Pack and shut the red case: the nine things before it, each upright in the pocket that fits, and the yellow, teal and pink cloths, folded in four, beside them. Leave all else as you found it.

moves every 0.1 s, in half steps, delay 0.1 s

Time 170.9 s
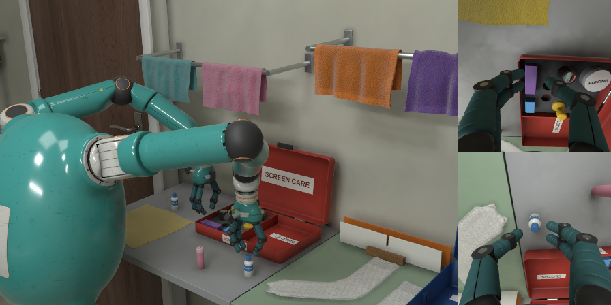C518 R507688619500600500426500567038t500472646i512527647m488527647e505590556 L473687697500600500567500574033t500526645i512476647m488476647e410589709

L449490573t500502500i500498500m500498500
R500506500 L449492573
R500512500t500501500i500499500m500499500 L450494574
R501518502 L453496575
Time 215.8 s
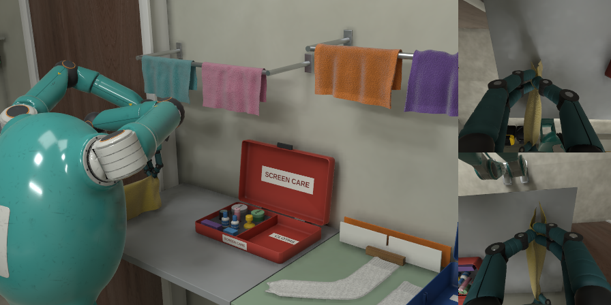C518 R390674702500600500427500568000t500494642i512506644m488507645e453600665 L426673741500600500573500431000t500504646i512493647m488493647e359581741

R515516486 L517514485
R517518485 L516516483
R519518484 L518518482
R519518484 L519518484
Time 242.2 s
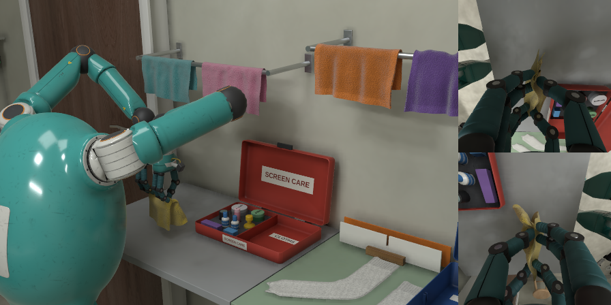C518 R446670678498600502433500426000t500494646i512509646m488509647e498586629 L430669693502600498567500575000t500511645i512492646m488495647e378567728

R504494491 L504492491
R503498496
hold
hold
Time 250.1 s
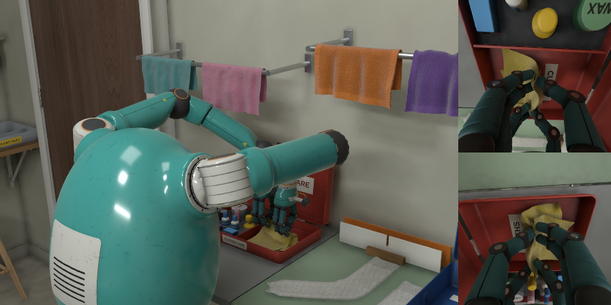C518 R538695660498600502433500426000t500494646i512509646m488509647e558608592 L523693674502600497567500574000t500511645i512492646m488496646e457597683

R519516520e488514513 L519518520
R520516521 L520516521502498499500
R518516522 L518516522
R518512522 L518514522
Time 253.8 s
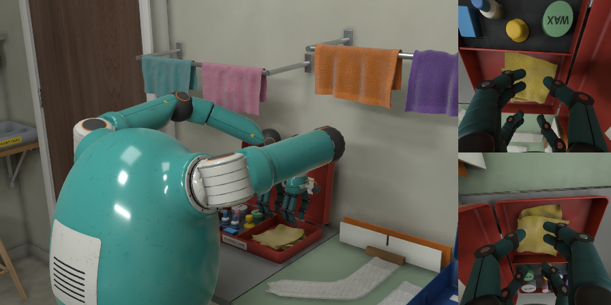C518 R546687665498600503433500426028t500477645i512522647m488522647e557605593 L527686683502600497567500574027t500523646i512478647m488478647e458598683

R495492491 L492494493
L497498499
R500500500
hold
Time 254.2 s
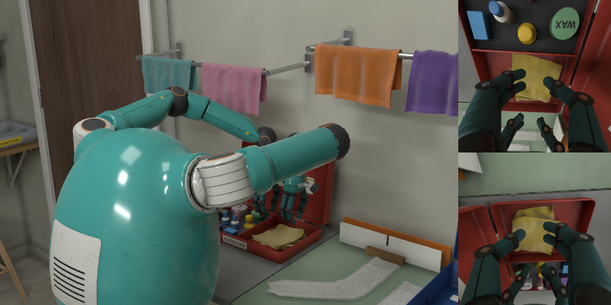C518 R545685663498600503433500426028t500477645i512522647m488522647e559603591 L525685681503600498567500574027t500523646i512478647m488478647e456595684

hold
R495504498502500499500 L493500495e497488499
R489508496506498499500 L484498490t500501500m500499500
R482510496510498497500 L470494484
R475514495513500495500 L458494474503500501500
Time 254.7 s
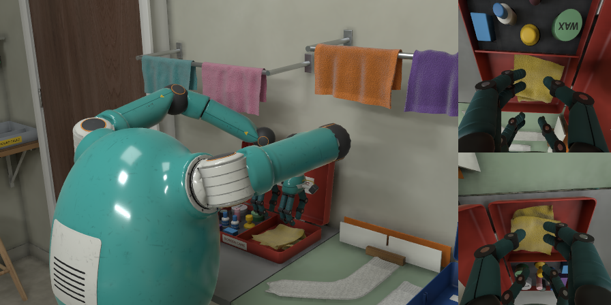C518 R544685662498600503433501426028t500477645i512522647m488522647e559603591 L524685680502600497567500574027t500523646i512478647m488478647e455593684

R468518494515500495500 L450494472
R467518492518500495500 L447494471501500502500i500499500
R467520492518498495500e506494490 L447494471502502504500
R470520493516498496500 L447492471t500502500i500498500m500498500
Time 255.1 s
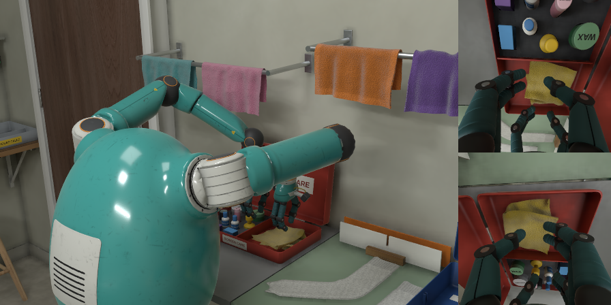C518 R539688661501599514434511426028t500477645i512522647m488522647e561603588 L514683675502600499567500574029t500524646i512478647m488478647e449587687

R478520496513500498500 L447486475501500502500
R485522497506500499500 L444482482t500502500i500498500m500498500
R490520498 L444478486
R493520499 L445474490t500502500i500497500m500498500
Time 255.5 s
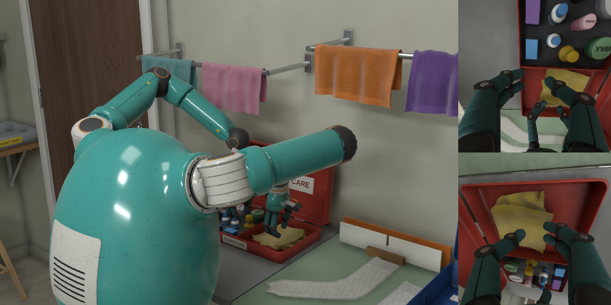C518 R533693660503597525435521427028t500477645i512522647m488522647e562604587 L500681669500600500567500574032t500525646i512476647m488476647e442580688

R495524498 L445474490i500498500
R496524500 L445476490t500503500i500497500m500497500
R496522502 L446476491t500502500e458470501
R496520502 L451476491
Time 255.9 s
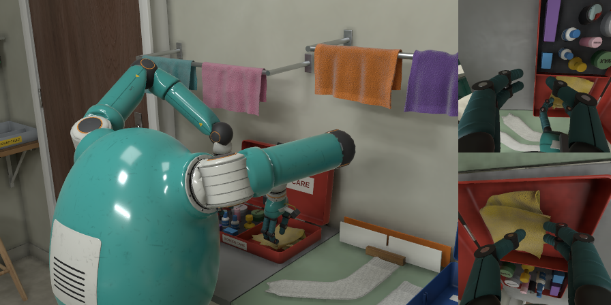C518 R531698660503597524435521427028t500477645i512522647m488522647e561607588 L488675666500600500567500574037t500527646i512473647m488474647e432574690

R497514499 L463482494t500501500
R497508499 L476490497
L490496498
R500502500
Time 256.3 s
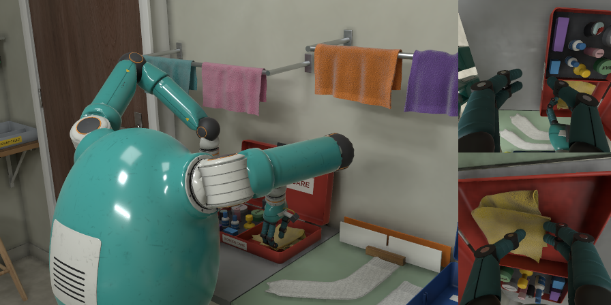C518 R531701660503597525435521427028t500477645i512522647m488522647e561609589 L480671665500600500567500574040t500529646i512472647m488472647e425569690

hold
L500500500
hold
R500502500
hold
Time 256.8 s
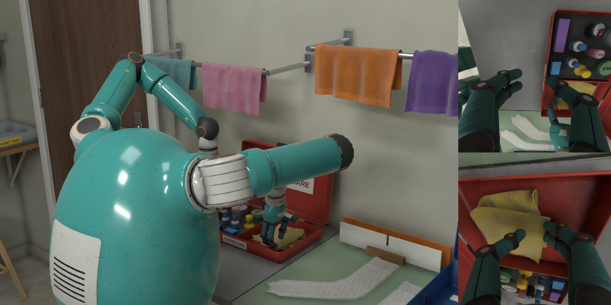C518 R531702660503597525435521427028t500477645i512522647m488522647e561609589 L480671665500600500567500574040t500529646i512472647m488472647e424569690

R500502500
hold
R500502500
hold
R501502502
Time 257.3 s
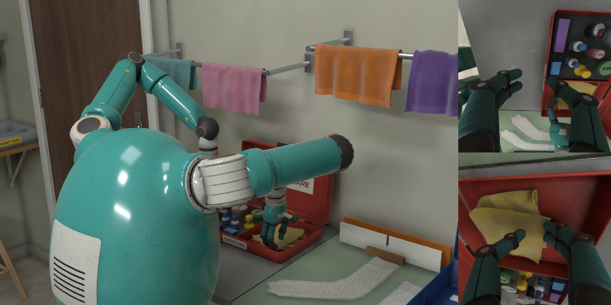C518 R531702660503597525435521427028t500477645i512522647m488522647e561610589 L480671665500600500567500574040t500529646i512472647m488472647e424569690

hold
R500500500
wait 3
R500502500
hold
R500502500
R501502502
hold
R504502498
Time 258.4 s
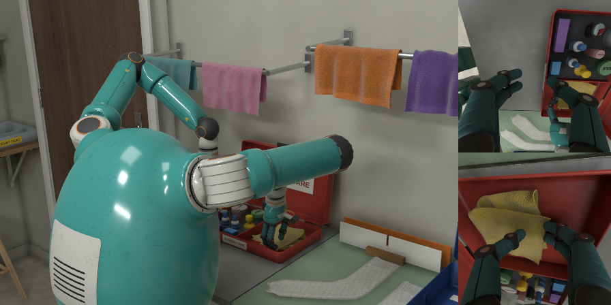C518 R531703660503597524435521427028t500477645i512522646m488522647e560610589 L480671665500600500567500574040t500529646i512472647m488472647e424569690

R506502495
R510502493
R510502493i500501501
R508504494
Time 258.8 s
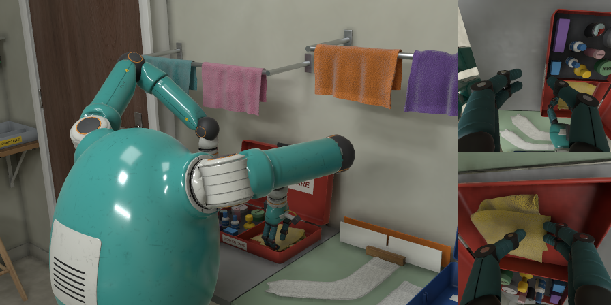C518 R532703659503597524435521427028t500477645i512521646m488522647e561610588 L480671665500600500567500574040t500529646i512472647m488472647e424569690

R508504494
R510502493
R512502492
R510504493i500502501
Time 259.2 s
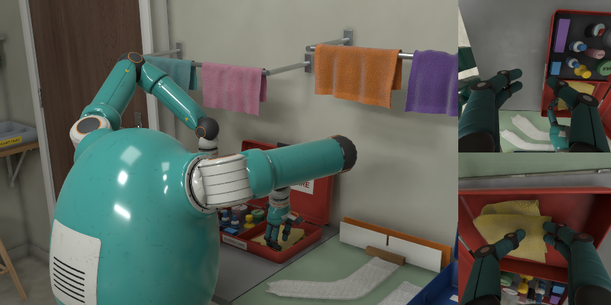C518 R534703658503597525435521427027t500477645i512521646m488522647e562610587 L480671665500600500567500574040t500529646i512472647m488472647e424569690

R510504493
R510504493i500503501
R510504493
R512504492
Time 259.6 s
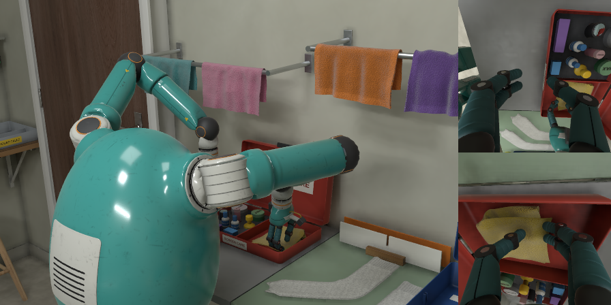C518 R535703657503597525435521427027t500477645i512521646m488522647e563609585 L479671665500600500567500574040t500529646i512472647m488472647e424569690

R512504492i500504501
hold
hold
Ri500505501
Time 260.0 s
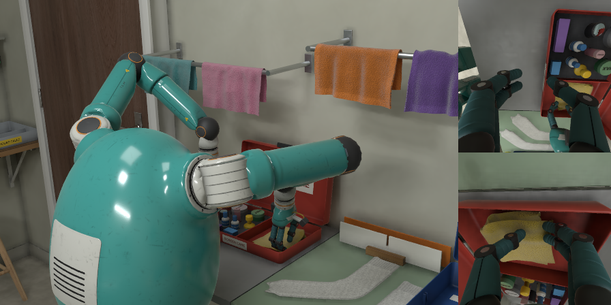C518 R537703656503597525435521427027t500477645i512520646m488522647e564609584 L480671665500600500567500574040t500529646i512472647m488472647e424569690

hold
hold
hold
Ri500506502
hold
hold
Ri500506502
hold
hold
Ri500507502
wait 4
Ri500507502
R498502496i500508502m500501500
R497492495
R498476492t500499500i500509501m500502500
R495448485498500501500i500507501m500501500
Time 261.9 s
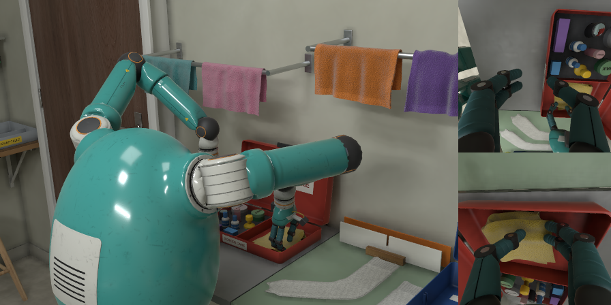C518 R537702655503597524435521427030t500477645i512526648m488522647e564609583 L480671665500600500567500574040t500529646i512472647m488472647e424569690

R489428470496500500500t500498500i500500499m500502500 L501498497
R480432447490502498500i500496499 L504494496
R473446429483502497500t500498500i500496499m500502500 L506492495
R471450421481502498500t500498500m500502500e502450481 L506492495
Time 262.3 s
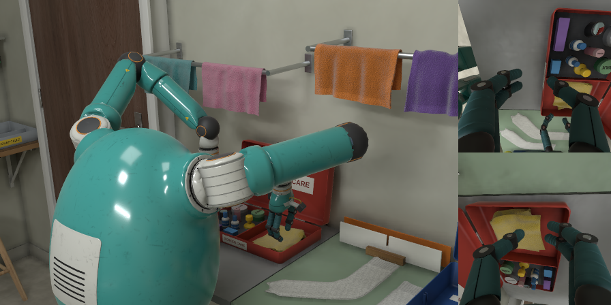C518 R535689648504598521434519427034t500475645i512528647m488524647e567600579 L480670664500600500567500574040t500529646i512472647m488472647e425569690

R471448421481502498500t500498500i500500499m500502500 L506490495502500499500
R475438429484502499500 L511476490504500498500
R482424442488502499500t500498500i500502500m500502500 L514460484504500496500
R489412456 L517448480506500495500
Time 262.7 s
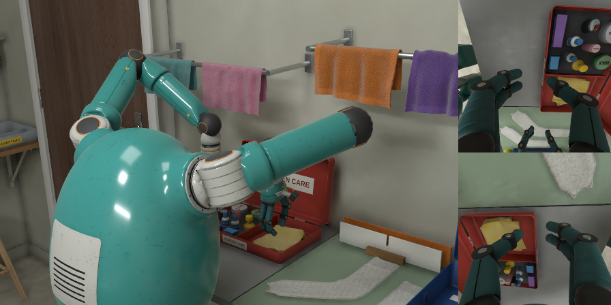C518 R528675630506600508433510426036t500473645i512526646m488526647e568589573 L482666662501600501567498574040t500529646i512472647m488472647e426567688

R491408464e498440456 L518442482506500495500
R494404474500500500500t500499500m500501500e494440456 L515434486506500495500
R497402481e491446460 L512426489506500495500
R500400491501500497500 L509414495504500496500
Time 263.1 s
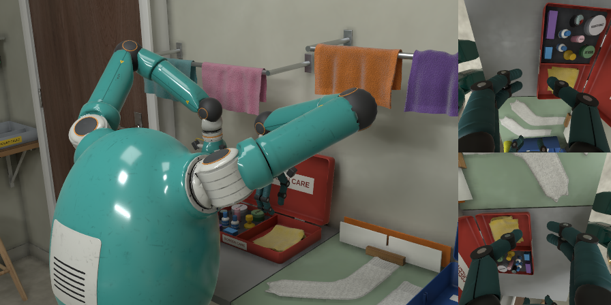C518 R527654623506600507433510426039t500471645i512528647m488528647e567576564 L486652659506600507567491574040t500529646i512472647m488472647e424560684

R502402499503500496500 L505406502503500496500
R503398505503500496500 L504398504504500496500e464462478
R505400506503500496500 L504400504505500497500e470464477
R504400504503500496500e487474488 L504398503504500498500e471470479
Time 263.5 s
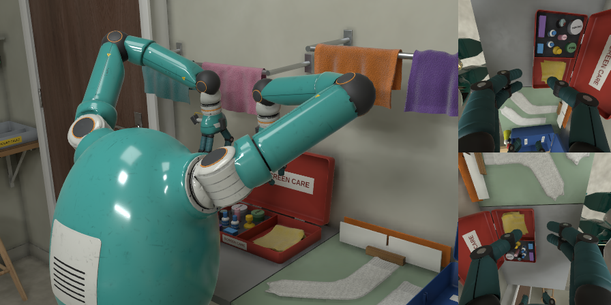C518 R527632623509599509433513426040t500471645i512528647m488528647e565566557 L487632659509599510567486573040t500529646i512472647m488472647e417552680

R504400504504500496500e480464483 L504398504504500498500e473474478
R505404506e477460485 L504402507504500498500e478480482
R503396505504500496500e476460488 L503398505504500496500e482476478
R503400505504500496500e478468496 L502400504504500496500e490476476
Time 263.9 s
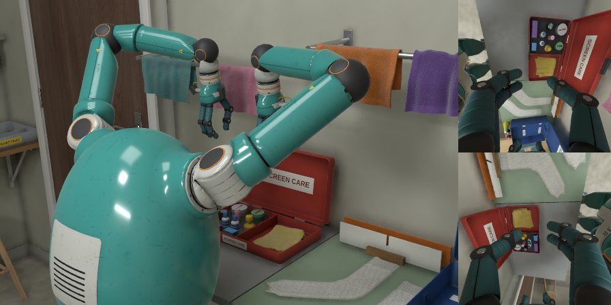C518 R528613624511599512434516427040t500471645i512528647m488528647e560558553 L488612660511599512566484573040t500529646i512472647m488472647e411546676

R504400504e477468498 L504398504e492476475
R504402504503500496500e477470503 L504400504504500498500
R505402506504500496500e474470506 L504404504505498497500
R503398505504500496500e470466506 L504400504504500496500
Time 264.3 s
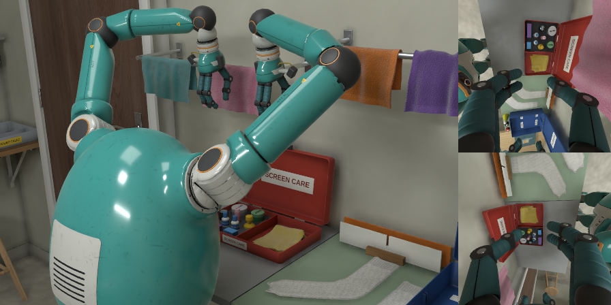C518 R529588625514598515434520427040t500471645i512528647m488528647e555552553 L489587661514598515566479572040t500529646i512472647m488472647e409541670

R503402505503500496500e468468512 L504402504503500496500e515484477
R504406504503500496500e466470513 L503404505504500498500
R505412506504500496500 L503412505504500498500
R502424504 L503426501504500496500
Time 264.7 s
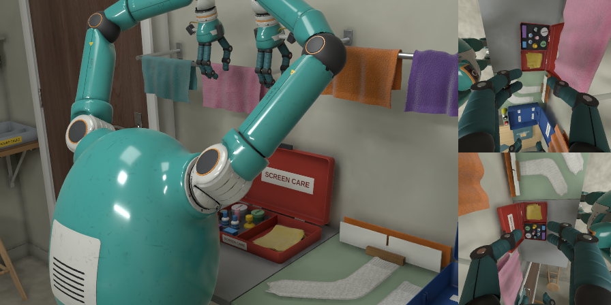C518 R530567626516597517435523428040t500471645i512528647m488528647e548545555 L490566663516597518565476572040t500529646i512472647m488472647e412537665

R503458501 L503458501
R501482502 L501480502
R501494502
hold
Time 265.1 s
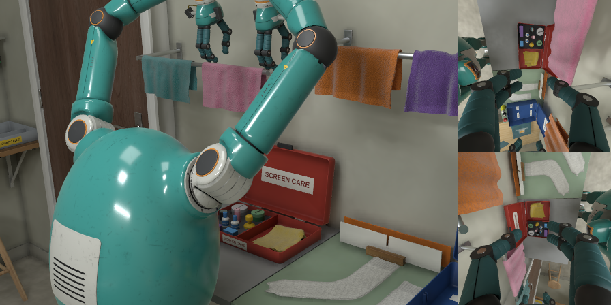C518 R530558626517597519435525428040t500471645i512528647m488528647e544541557 L490557663517597519565474572040t500529646i512472647m488472647e414534661

hold
hold
B500502500
B500504500
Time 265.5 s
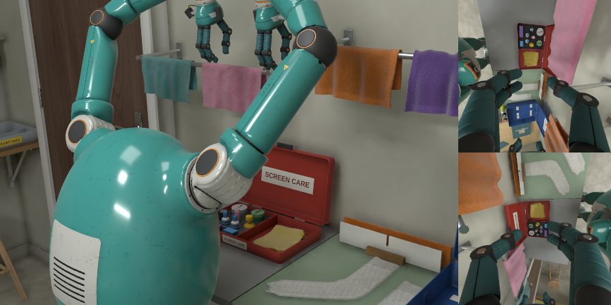C518 R530558626517597519435525428040t500471645i512528647m488528647e544541557 L490557663517597519565474572040t500529646i512472647m488472647e414534661

B500507500
B500510500
B500513500
B500515500
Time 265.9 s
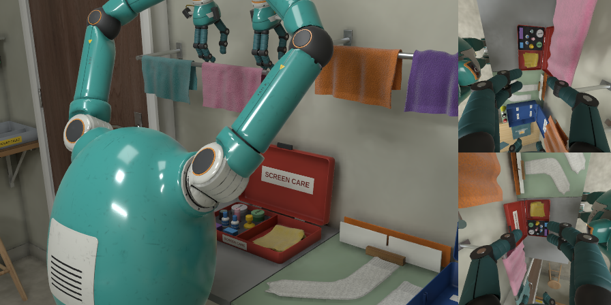C518 R528558628517597519435525428040t500471645i512528647m488528647e542541559 L489557664517597519565474572040t500529646i512472647m488472647e412534663

B500518500
B500520500
B500523500
B500526500
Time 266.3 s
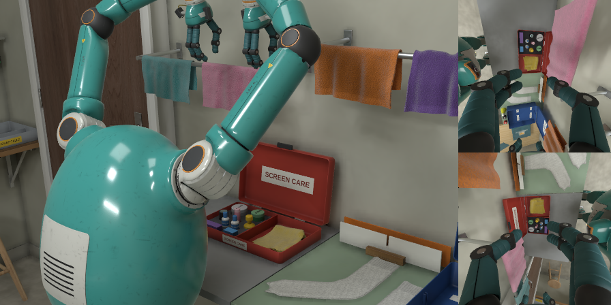C518 R523558633517597519435525428040t500471645i512528647m488528647e536541564 L483557670517597519565474572040t500529646i512472647m488472647e407534668

B501528500
B501529500
B500531501
B500533501
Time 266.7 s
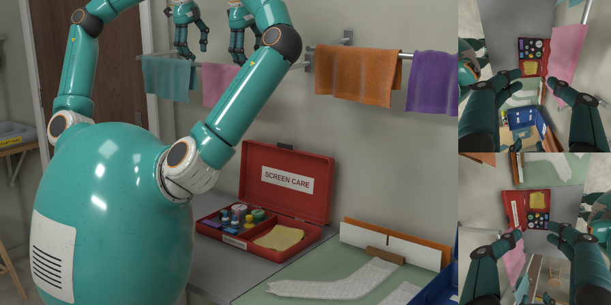C518 R514558642517597519435525428040t500471645i512528647m488528647e527541572 L474557678517597519565474572040t500529646i512472647m488472647e398534676

B500535500
B500536500
B500537500
B501538500
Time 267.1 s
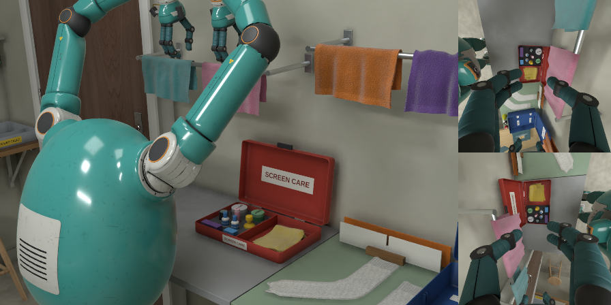C518 R501558653517597519436525428040t500471645i512528647m488528647e516541583 L461557689517597519565474572040t500529646i512472647m488472647e387534686

B501538500
B500539500
B500540500
B500540500
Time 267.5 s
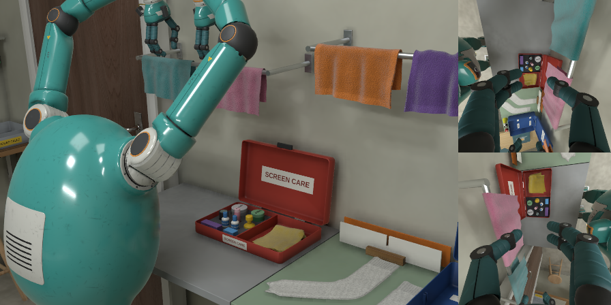C518 R490558663517597519436525428040t500471645i512528647m488528647e504541594 L450557699517597519565474572040t500529646i512472647m488472647e374534697

B500539500
B501539500
B501538501
B500537501
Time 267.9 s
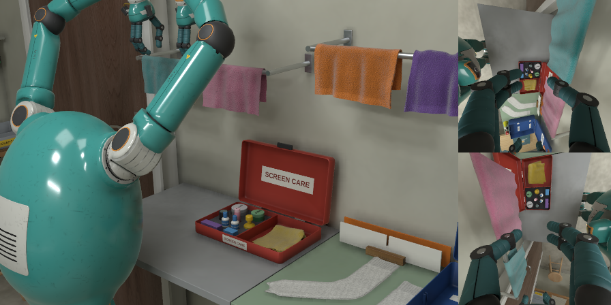C518 R476558676517597519436525428040t500471645i512528647m488528647e491541606 L436557712517597519565474572040t500529646i512472647m488472647e361534709

B500536500
B500535500
B500534500
B500532500
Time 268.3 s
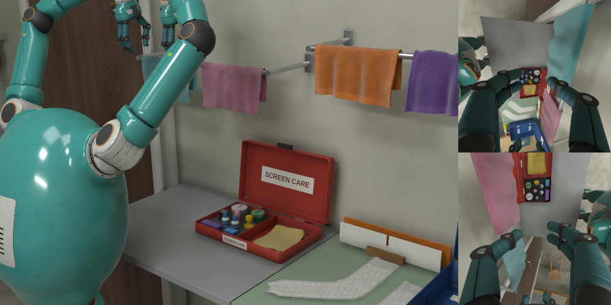C518 R464558687517597519436525428040t500471645i512528647m488528647e479541617 L424557723517597519565474572040t500529646i512472647m488472647e349534719

B501530500
B501528500
B500526500
B500524500
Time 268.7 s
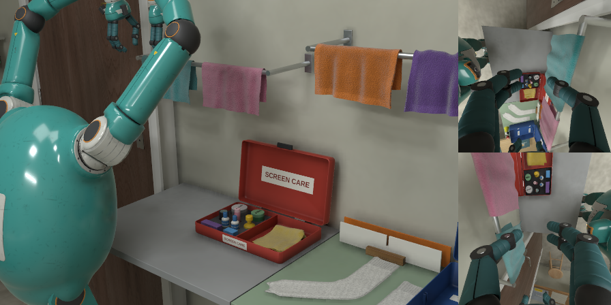C518 R455558696517597519436525428040t500471645i512528647m488528647e469541626 L415557732517597519565474572040t500529646i512472647m488472647e340534729

B500521500
B500519500
B500516500
B500513500
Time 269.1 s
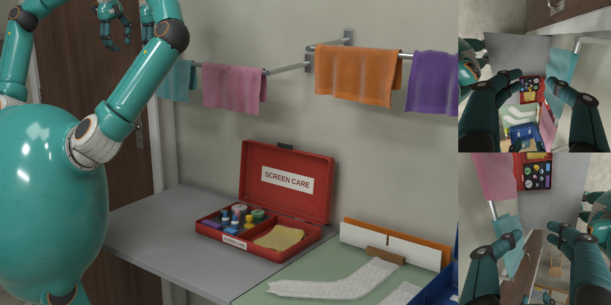C518 R448558702517597519436525428040t500471645i512528647m488528647e462541632 L408557738517597519565474572040t500529646i512472647m488472647e332534735

L502500499 B500510500
B500508500
B500505500
hold
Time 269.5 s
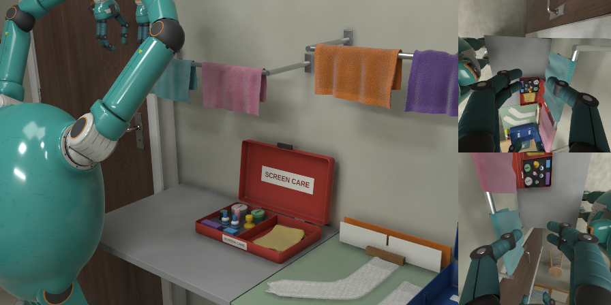C518 R445558704517597519436525428040t500471645i512528647m488528647e459541635 L405557741517597519565474572040t500529646i512472647m488472647e329534738

hold
hold
R505502506 L507502505
R511502517e494496505 L514502515
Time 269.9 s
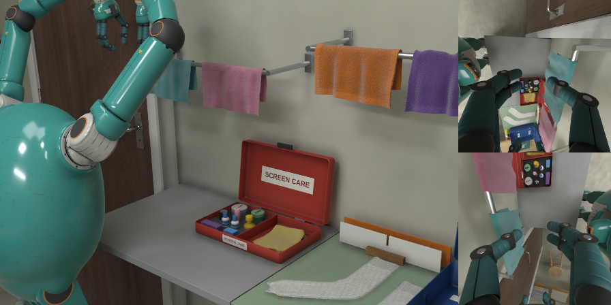C518 R445558704517597519436525428040t500471645i512528647m488528647e458541636 L405557741517597519565474572040t500529646i512472647m488472647e329534738

R522504534e486492512 L529506526
R529504544 L541508533
R534512550502502499500 L547514539
R537518551 L545518540
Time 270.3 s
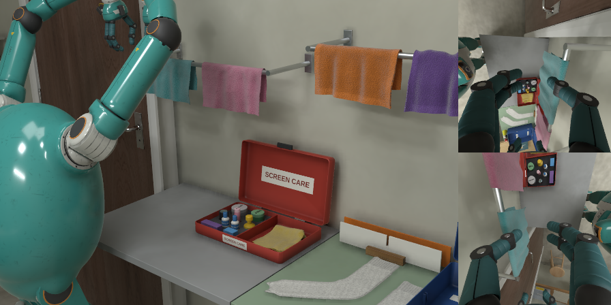C518 R450559712517597519435525428040t500471645i512528647m488528647e456541639 L412559747517597519565474572040t500529646i512472647m488472647e334535739

R534524545 L540526538
R530528537 L535530534
R522524527 L524524526
R515514517e500504509 L516516514
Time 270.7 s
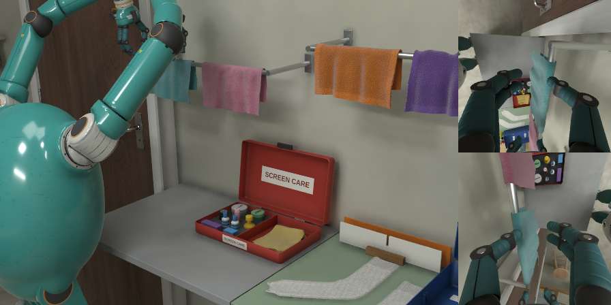C518 R457564721517597519435526428040t500471645i512528647m488528647e457544646 L420564755517597519565474572040t500529646i512472647m488472647e342539741

R508506507e498498501 L505506506
L501502502
hold
hold
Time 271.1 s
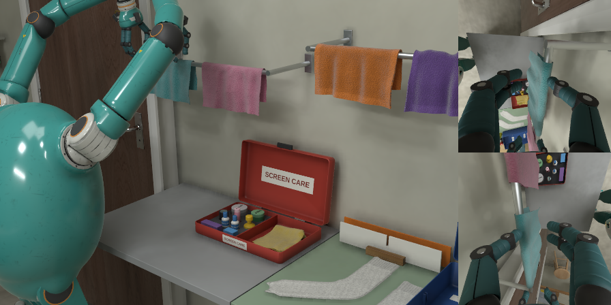C518 R458565723517597519435526429040t500471645i512528647m488528647e457545647 L421565756517597519565474572040t500529646i512472647m488472647e343540741

hold
L500498500
hold
hold
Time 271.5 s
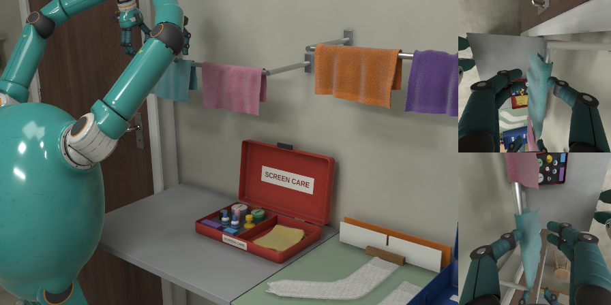C518 R458566723517597519435526429040t500471645i512528647m488528647e457545647 L421566756517597519565474572040t500529646i512472647m488472647e343540742

R497500499
L500500500
hold
hold
R500504500 L500502500
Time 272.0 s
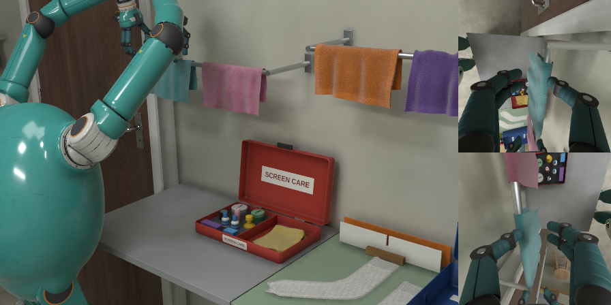C518 R458566723517597519435526428040t500471645i512528647m488528647e457545647 L421566756517597519565474572040t500529646i512472647m488472647e343540742

R499508498 L501506502
R499514498 L501512502
R499518498 L501516502
R499518498 L501514502
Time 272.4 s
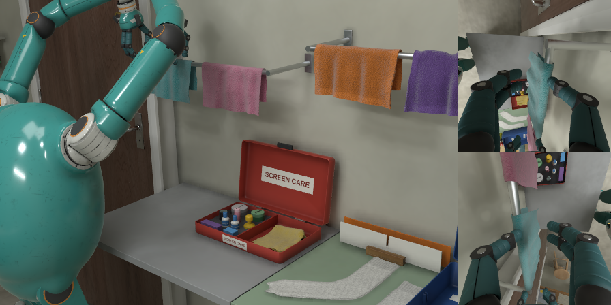C518 R458568723518597519435526429040t500471645i512528647m488528647e458545646 L421567756517597519565474572040t500529646i512472647m488472647e343540742

R499512498 L501510502
L501506502
R500502500
hold
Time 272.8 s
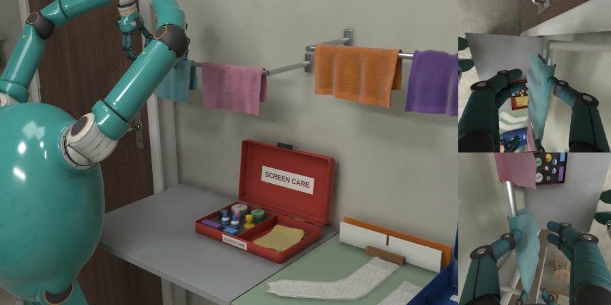C518 R457570722517597519435526429040t500471645i512528647m488528647e460546645 L422569757517597519565474572040t500529646i512472647m488472647e342541743

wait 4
R500502500 L502502499
hold
R500502500 L500504500
R500502500
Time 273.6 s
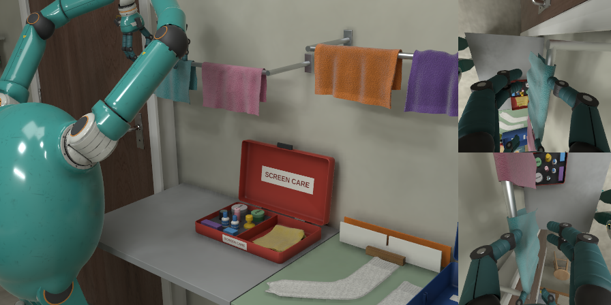C518 R458570722517597519435526429040t500471645i512528647m488528647e460546645 L422570757517597519565474572040t500529646i512472647m488472647e343541743

R501504502 L501502502
L501502502
R500502500 L500504500
R500502500 L500504500
